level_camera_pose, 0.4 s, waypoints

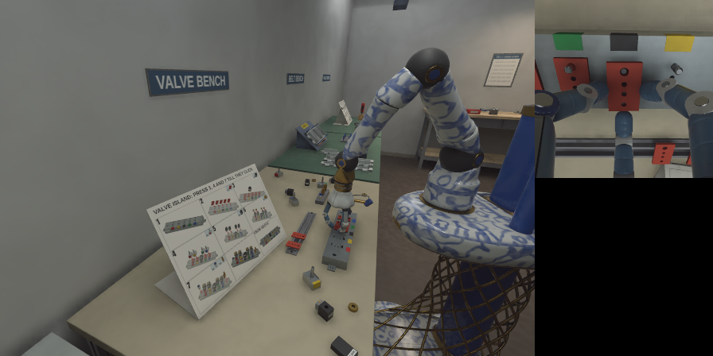R 264 512 783, 0 100 -1, -79 -1 -61, 30, tips 0 -25 146, 21 13 146, -17 10 145. Base. Camera 565, 0 38 92, 100 -1 0
R566628446500600499421499439030t500500500i500500500m500500500 B500500500

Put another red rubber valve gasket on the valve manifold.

R566629446500600499421499439027t500502499i498497499
